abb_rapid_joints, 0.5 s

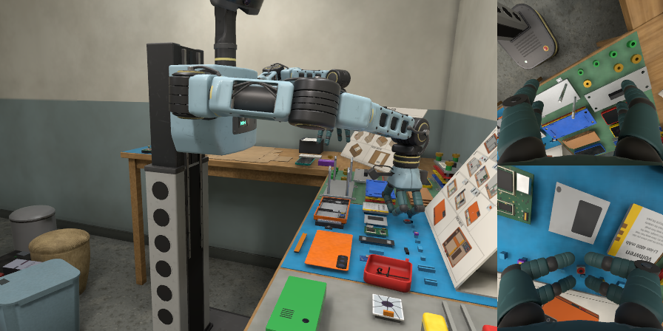R joints 88 7 -103 61 95 -77 -54, 545 -16 16, 0 0 -100, -32 95 0, 10, tips 19 -14 109, 19 13 109, -19 14 109, -19 -13 109. L joints 33 107 -26 130 106 -86 -89, 331 370 154, 0 0 -100, 50 87 0, 112, tips 19 66 131, 19 -66 131, -19 -66 131, -19 66 131. Torso joints 628. Base. Camera 453 -912 321, -33 92 -21, 94 34 1
T_ROB_R: MoveAbsJ [88.3,7.0,-102.9,61.5,94.7,-77.4,-54.3], vmax, fine, tool0;
T_ROB_R: g_MoveTo 10.2;
T_ROB_R: Set_thumb [18.6,-13.6,108.8];
T_ROB_R: Set_index [18.6,12.8,108.5];
T_ROB_R: Set_middle [-18.6,13.9,109.1];
T_ROB_R: Set_ring [-18.6,-13.4,109.3];
T_ROB_L: MoveAbsJ [32.6,107.4,-26.2,130.0,106.1,-86.2,-89.1], vmax, fine, tool0;
T_ROB_L: g_MoveTo 111.7;
T_ROB_L: Set_thumb [18.6,66.1,131.1];
T_ROB_L: Set_index [18.6,-66.0,131.1];
T_ROB_L: Set_middle [-18.6,-66.0,131.1];
T_ROB_L: Set_ring [-18.6,66.1,131.1];
Set_torso [628.0];
Set_base [0.0,0.0,0.0];

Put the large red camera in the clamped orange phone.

T_ROB_R: MoveAbsJ [86.7,6.2,-103.3,60.0,94.0,-76.4,-54.3], vmax, fine, tool0;
T_ROB_R: g_MoveTo 11.0;
T_ROB_R: Set_thumb [18.6,-14.1,108.8];
T_ROB_R: Set_index [18.6,13.7,109.5];
T_ROB_R: Set_middle [-18.6,14.2,109.5];
T_ROB_R: Set_ring [-18.6,-14.0,109.7];
T_ROB_L: MoveAbsJ [32.6,107.4,-26.2,130.0,106.1,-86.3,-89.0], vmax, fine, tool0;
T_ROB_L: Set_index [18.6,-66.1,131.1];
T_ROB_L: Set_middle [-18.6,-66.1,131.0];
T_ROB_L: Set_ring [-18.6,66.1,131.0];
Set_base [-0.1,0.0,0.0];
